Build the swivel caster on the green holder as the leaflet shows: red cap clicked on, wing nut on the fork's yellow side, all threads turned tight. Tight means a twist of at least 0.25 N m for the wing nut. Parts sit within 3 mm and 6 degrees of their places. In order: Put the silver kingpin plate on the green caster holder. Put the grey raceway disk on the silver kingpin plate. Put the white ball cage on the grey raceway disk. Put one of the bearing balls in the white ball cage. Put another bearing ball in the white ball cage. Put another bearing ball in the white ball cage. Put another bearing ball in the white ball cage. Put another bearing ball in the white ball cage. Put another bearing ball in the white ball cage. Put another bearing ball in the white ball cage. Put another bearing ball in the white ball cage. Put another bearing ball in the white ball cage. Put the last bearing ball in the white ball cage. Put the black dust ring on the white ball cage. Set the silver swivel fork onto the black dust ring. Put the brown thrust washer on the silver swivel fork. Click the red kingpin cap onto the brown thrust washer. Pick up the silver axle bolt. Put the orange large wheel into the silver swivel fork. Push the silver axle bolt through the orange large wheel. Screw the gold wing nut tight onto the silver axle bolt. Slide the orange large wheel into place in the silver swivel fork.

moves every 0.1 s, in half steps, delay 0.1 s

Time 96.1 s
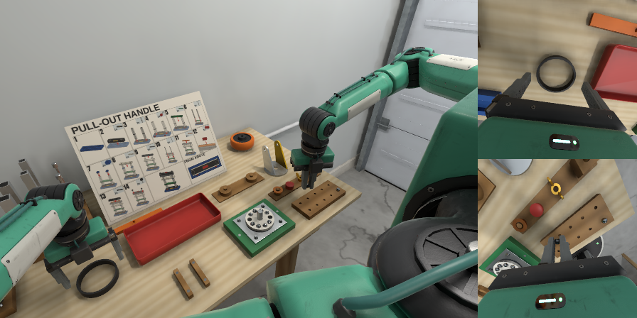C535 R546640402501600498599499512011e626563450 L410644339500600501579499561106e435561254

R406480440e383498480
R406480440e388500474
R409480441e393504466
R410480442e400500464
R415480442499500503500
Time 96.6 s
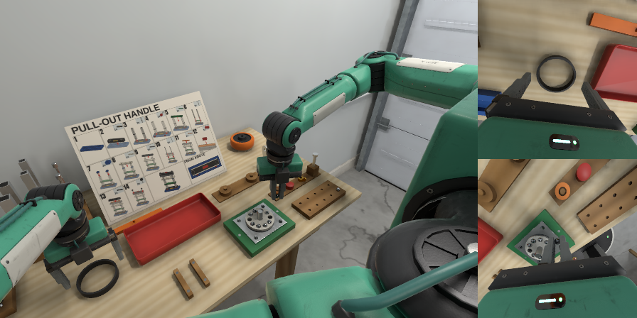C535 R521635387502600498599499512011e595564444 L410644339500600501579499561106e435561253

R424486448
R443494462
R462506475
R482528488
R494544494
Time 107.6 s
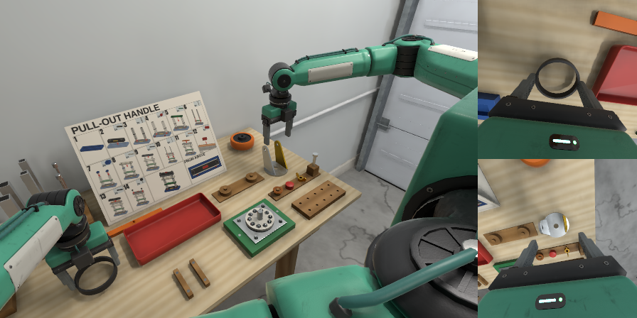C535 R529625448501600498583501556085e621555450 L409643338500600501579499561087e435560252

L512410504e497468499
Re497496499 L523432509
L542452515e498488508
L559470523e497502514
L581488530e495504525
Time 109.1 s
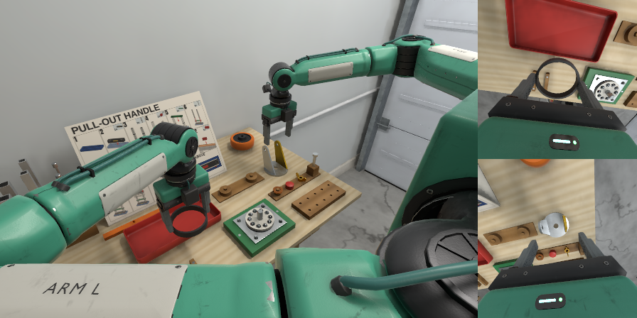C535 R530625448501600498583501556085e620555450 L469624363499600501579500561087e434558280

L607498541
L606500539
L605498540
L593508534
L577518528e527512571
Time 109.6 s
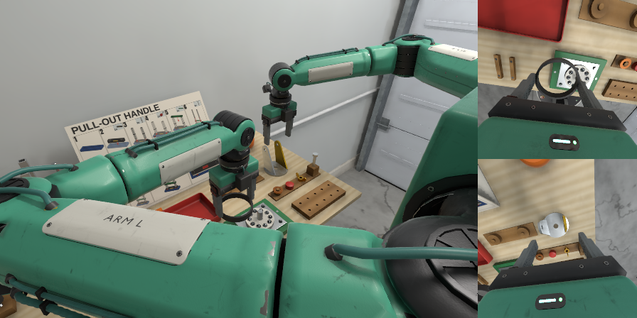C535 R530625448501600498583501556085e620555450 L495624373500600501579500561087e438560300

L554536519e522518550
R501498497 L535548512
L521552505
L510546500
L503524498
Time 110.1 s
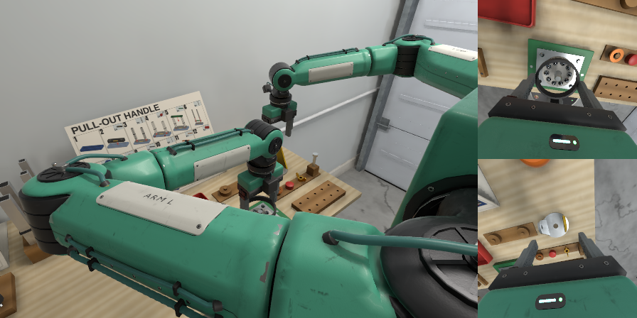C535 R530625448501600498583501556085e621555450 L508636379500600501579500561087e444567313

L501508497
hold
hold
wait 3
L498498497
hold
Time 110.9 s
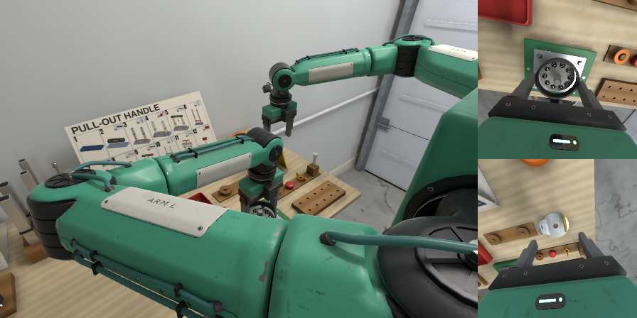C535 R530625448501600498583501556085e621555450 L508638379500600501579499561087e444568313

hold
hold
L502502499
L499506498
L499508498
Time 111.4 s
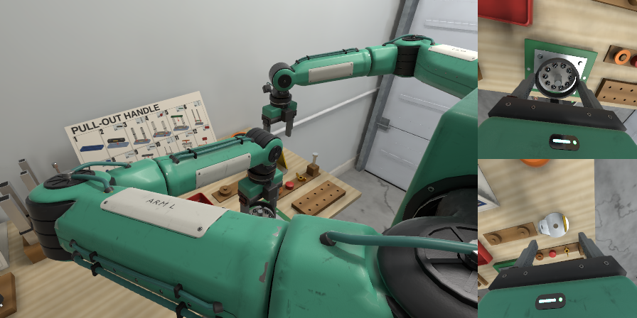C535 R530625448501600498583501556085e621555450 L508639378500600501579499561087e444568313

L499508498
L502510499
L502510499
L501498497
hold
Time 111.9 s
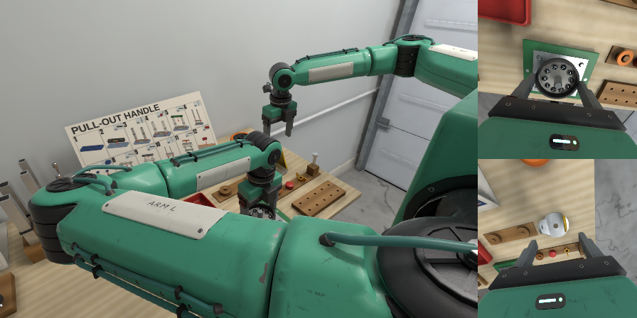C535 R530625448501600498583501556085e621555450 L508641379500600501579499561087e444569313

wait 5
L502500499
L502502496
L501506497
L498506497
L496506498498500501500
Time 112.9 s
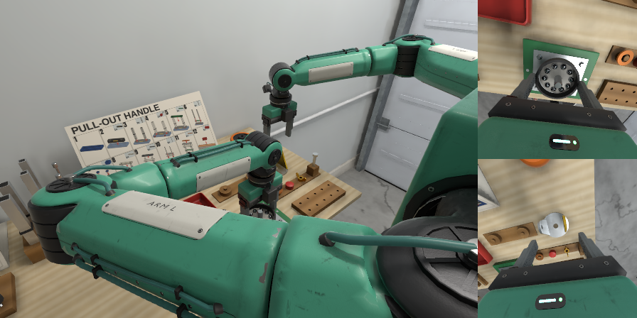C535 R530625448501600498583501556085e621555450 L508641378500600502579499561087e444569313

L496504498
L497504499
L498506501
hold
L502504499
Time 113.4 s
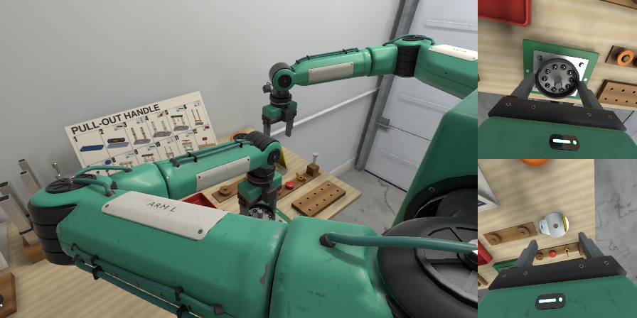C535 R530625448501600498583501556085e620555450 L508641379500600501579499561087e444570313

hold
L503506498
L502504496
L501504494
L498504494
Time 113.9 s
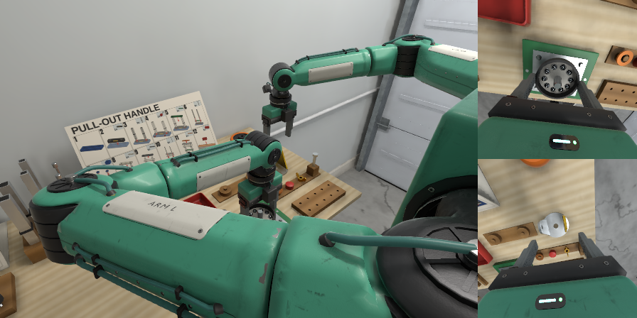C535 R530625448501600498583501556085e620555450 L508641379500600501579499561087e444570313

hold
L495506496
hold
L496504498
L497504499
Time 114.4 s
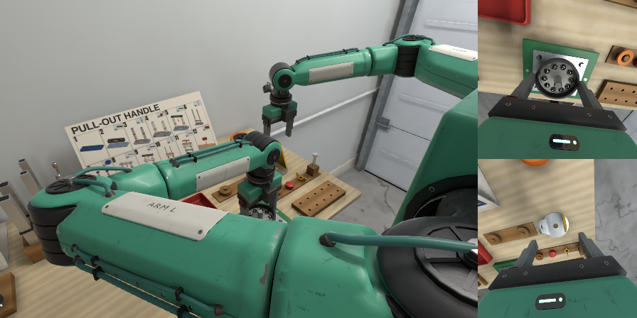C535 R530625448501600498583501556085e621555450 L508641378501600501579498561087e444570312

L498506501
L500506500
L502504499
hold
L502506496
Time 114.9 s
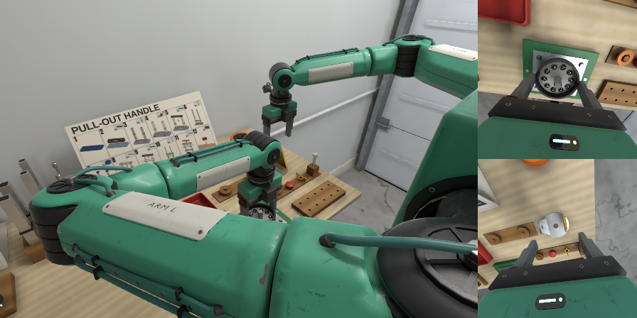C535 R530625448501600498583501556085e620555450 L508641379501600501579499561087e444570313

L499504496
hold
L499500498
L499500498
hold
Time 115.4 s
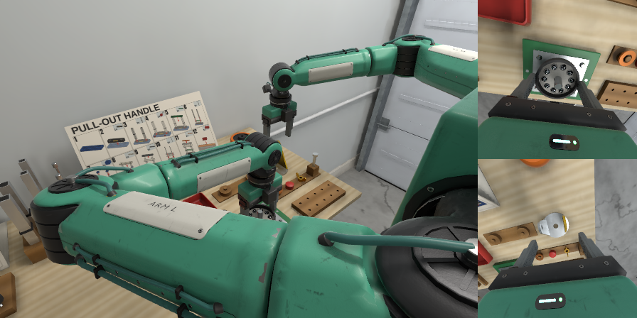C535 R530625448501600498583501556085e621555450 L508641378500600501579500561087e444570313

hold
hold
hold
L502500499
L502502496
L501506494
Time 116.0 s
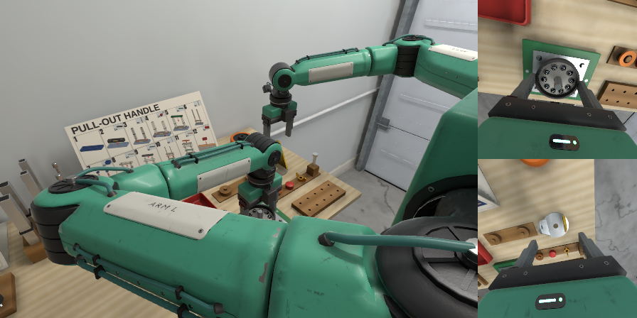C535 R530625448501600498583501556085e621555450 L508642378500600501579500561087e444570313

L498506497
L496506498
L496506501
hold
L497506502
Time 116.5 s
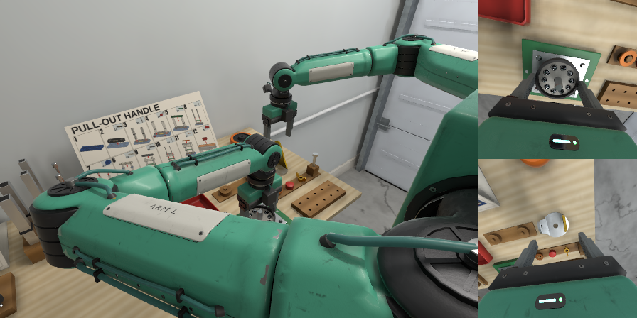C535 R530625448501600498583501556085e621555450 L508642378500600502579499561087e444571312

L499506503
L501504502
L502504499
L503506498
L504504495
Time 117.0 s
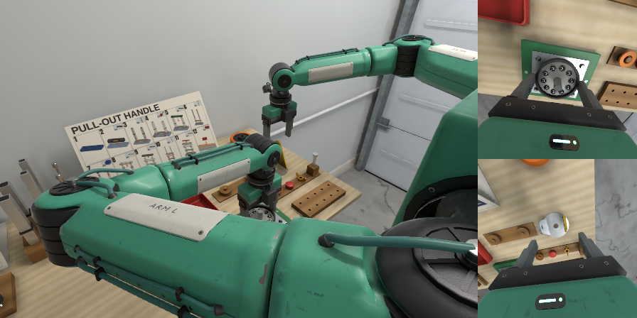C535 R530625448501600498583501556085e620555450 L508642379500600501579499561087e445571313

L503504493
L499500496
L497500499
hold
hold
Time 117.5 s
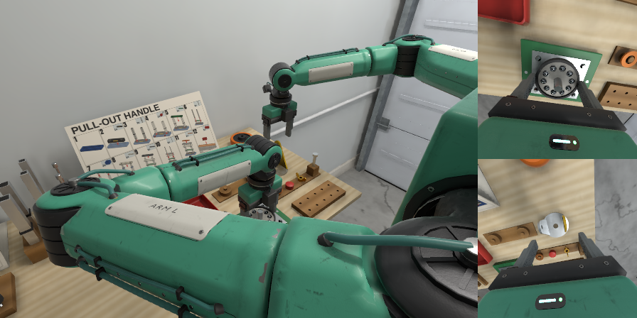C535 R530625448501600498583501556085e621555450 L508643379500600501579500561087e445571313

hold
R494514499 L501500497500500500513
R490530500500498500500 L501498497
R492546498 L499482498
R496552501 L499464498500500500509
